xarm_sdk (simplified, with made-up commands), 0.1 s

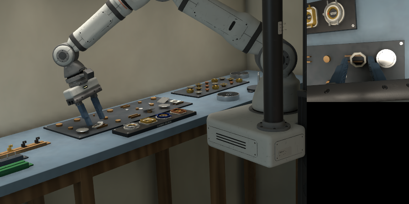R 402 454 32, -23 -24 -94, -21 96 -19, 42. Camera -1034 1130 454, 82 -52 -23, -54 -84 -6
arm.set_servo_cartesian([402.4, 453.8, 31.6, -168.5, -15.5, -170.9])
arm.set_gripper_position(322)

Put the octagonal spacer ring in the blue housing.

arm.set_servo_cartesian([401.9, 452.2, 26.9, -168.4, -15.5, -171.0])
